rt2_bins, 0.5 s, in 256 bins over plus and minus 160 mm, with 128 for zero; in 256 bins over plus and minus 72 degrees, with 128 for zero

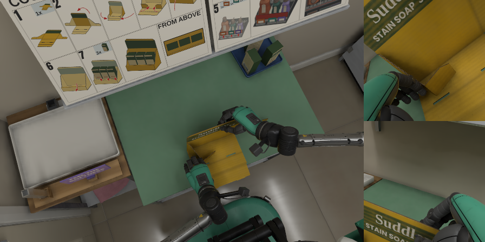R 495 -54 163, 18 51 -84, 98 0 20, 0, tips 16 42 123, 22 53 125, 6 51 124, -12 48 121, -27 49 109. L 392 62 30, 9 -1 -100, -99 8 -9, 79, tips 15 0 124, 21 -93 125, 4 -95 125, -12 -95 121, -28 -95 107. Base. Camera 327 168 1134, 24 -11 -97, -42 -91 0

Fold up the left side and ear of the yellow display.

0 128 128 128 128 128 128 255 128 128 128 128 128 128 128 128 128 128 128 128 128 128 128 147 112 129 128 117 129 43 128 128 128 128 128 128 128 128 128 128 128 128 128 128 128 128 128 128
